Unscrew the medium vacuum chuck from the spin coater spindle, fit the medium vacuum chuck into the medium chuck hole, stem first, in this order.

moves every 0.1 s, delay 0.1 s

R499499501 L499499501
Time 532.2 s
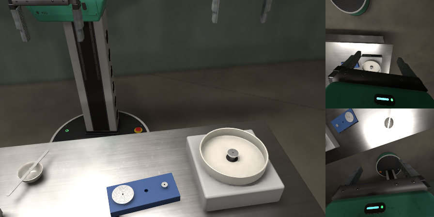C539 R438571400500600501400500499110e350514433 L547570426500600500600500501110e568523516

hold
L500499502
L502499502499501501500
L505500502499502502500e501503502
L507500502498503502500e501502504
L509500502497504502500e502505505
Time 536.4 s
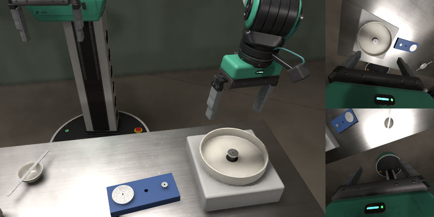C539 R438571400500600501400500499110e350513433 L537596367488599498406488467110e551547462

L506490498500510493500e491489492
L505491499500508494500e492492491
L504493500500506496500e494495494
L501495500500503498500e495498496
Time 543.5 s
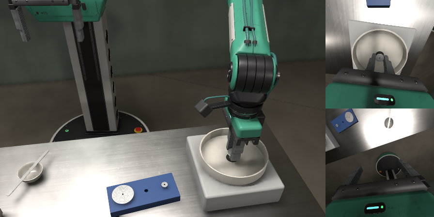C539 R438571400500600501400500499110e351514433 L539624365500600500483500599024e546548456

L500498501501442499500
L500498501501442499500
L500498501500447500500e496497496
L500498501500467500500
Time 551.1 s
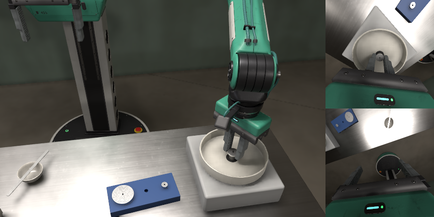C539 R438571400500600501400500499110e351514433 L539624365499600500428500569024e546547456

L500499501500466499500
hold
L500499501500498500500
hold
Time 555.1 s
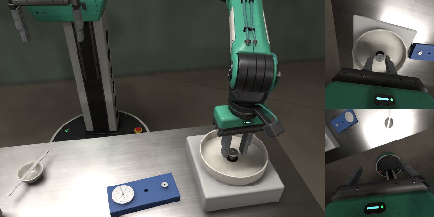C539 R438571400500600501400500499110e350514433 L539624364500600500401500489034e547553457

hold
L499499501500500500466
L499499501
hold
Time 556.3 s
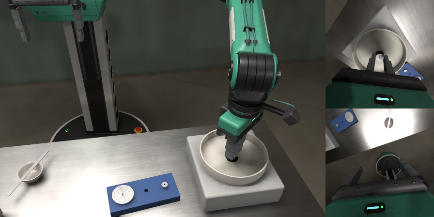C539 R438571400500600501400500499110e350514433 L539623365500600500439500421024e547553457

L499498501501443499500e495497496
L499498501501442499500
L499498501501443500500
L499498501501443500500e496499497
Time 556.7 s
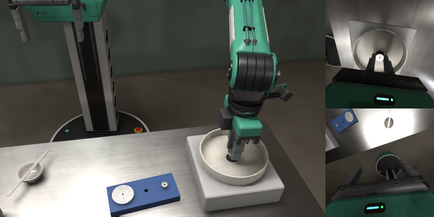C539 R438571400500600501400500499110e350514433 L539623365500600500518500402024e547552457

L499499501501443500500
L499499501501444500500
L499498501501444500500e496499497
L499498501501443500500
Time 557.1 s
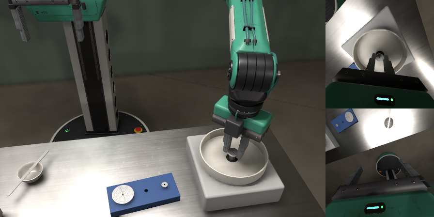C539 R438571400500600501400500499110e350514433 L539623365500600500585500447024e547551457

L499498501501443500500e495498494
L499498501501443500500
L500498501500443500500
L500498501500443499500e496498495
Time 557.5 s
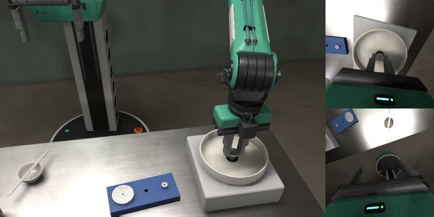C539 R438571400500600501400500499110e350514433 L539623365500600500596500528024e546550457

L500498501500443499500
L500499501501443499500
L500499501501444500500e495498495
L500499501501443499500
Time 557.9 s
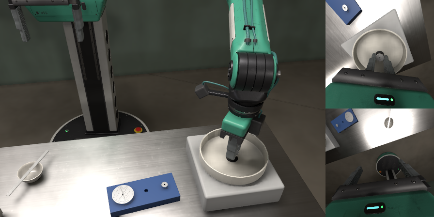C539 R438571400500600501400500499110e350514433 L539623365499600500544500590024e546549457

L500499501501443499500
L500499501501443499500e495498496
L500498501501443499500
L500498501501444499500
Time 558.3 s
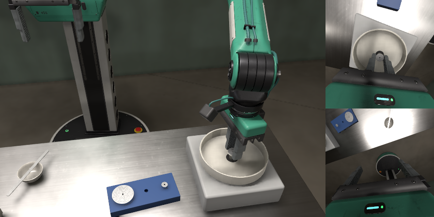C539 R438571400500600501400500499110e350514433 L539623365500600500462500593024e546547456

L500498501501443499500e495498496
L500498501500446500500
L500499501500466500500
L500499501500487500500
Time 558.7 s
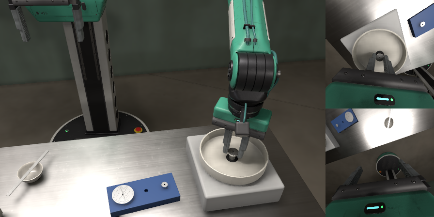C539 R438571400500600501400500499110e351514433 L539623365500600500408500540024e545546456

hold
hold
L500499501500501500510
hold
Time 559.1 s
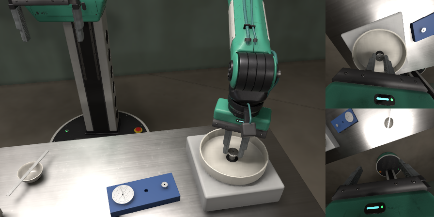C539 R438571400500600501400500499110e350514433 L539623365500600500406500535024e545546456

hold
hold
L498498502500504500500
L498498502500523500500e496501496
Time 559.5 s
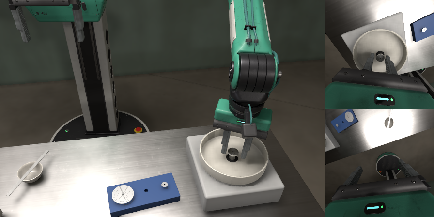C539 R438571400500600501400500499110e350514433 L540623364500600500407500536034e545546456

L499498502499544500500
L499498501499554500500
L499499502499556500500e498505497
L499498501499557500500
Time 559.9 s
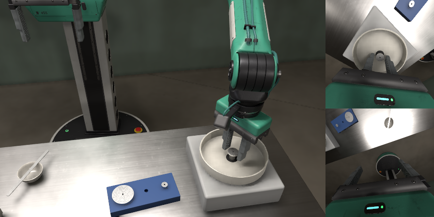C539 R438571400500600501400500499110e350514433 L539623365500600500446500584034e546547456

L499498501499557500500
L499499501499557500500e497506495
L499499501499557500500
L498498501499557500500
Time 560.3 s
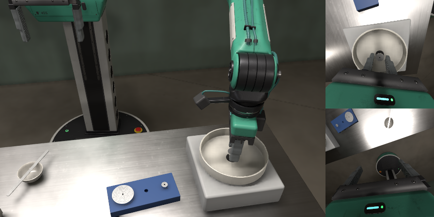C539 R438571400500600501400500499110e350514433 L540623364500600500526500597034e546548456

L499498502500557500500e496504495
L499498502500556500500
L499498501499557500500
L499499501499557500500e497503497
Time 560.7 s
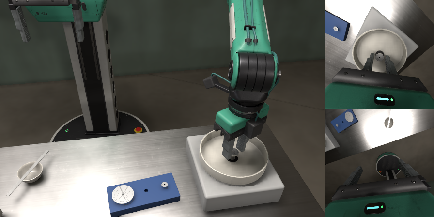C539 R438571400500600501400500499110e350514433 L539623365500600500589500545034e546549457

L499499501499557500500
L499498501499557500500
L499499502499557500500e498505497
L499498501499557500500
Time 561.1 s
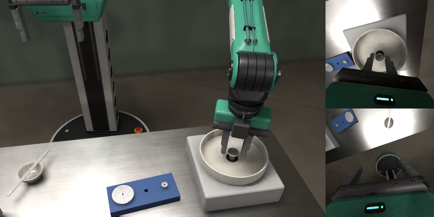C539 R438571400500600501400500499110e350514433 L539623365500600500593500463034e547551457

L499498501499556500500
L499499502499557500500e497503496
L500499502499557500500
L499497501499557500500
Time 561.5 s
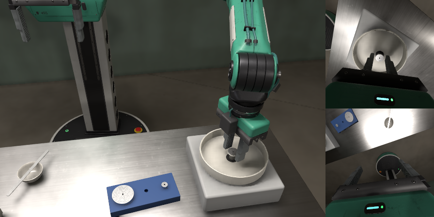C539 R438571400500600501400500499110e350514433 L539623365500600500535500406034e547551457

L499498502500556500500e496503496
L499499501499557500500
L499498501499557500500
L499499501499556500500e497503498
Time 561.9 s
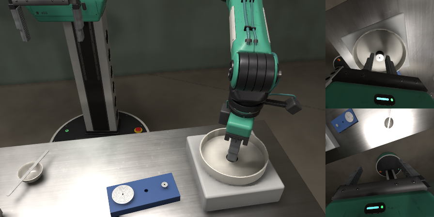C539 R438571400500600501400500499110e350514433 L539623365500600500454500411034e547552457

L499498501499556500500
L499499501499557500500
Re502504499 L499499502499554500500e497502497
L499498501499534500500
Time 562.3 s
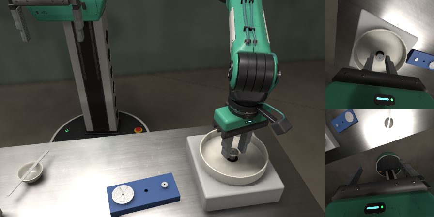C539 R438571400500600501400500499110e350514433 L539623365500600500404500473034e547554457

L499497501
L499499502500502500500
L499499502500500500466
hold
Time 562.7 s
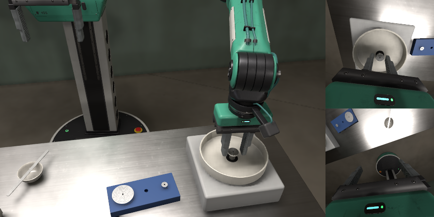C539 R438571400500600501400500499110e350514433 L539623365500600500400500494034e547553457

hold
hold
L500498501500496500500
L500498501500477500500
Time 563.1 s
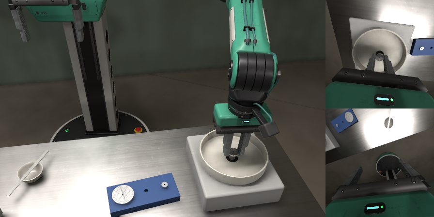C539 R438571400500600501400500499110e350514433 L539623365500600500400500493024e547553457

L500498501500456499500
L500498501501445499500e495499496
L500498501501443500500
L500498501501443499500
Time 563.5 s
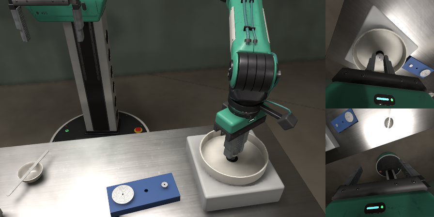C539 R438571400500600501400500499110e350514433 L539623365499600500424500436024e547553457

L500498501501442499500e496498497
L500498501501443499500
L500498501501443499500
L500498501501443499500e495498495
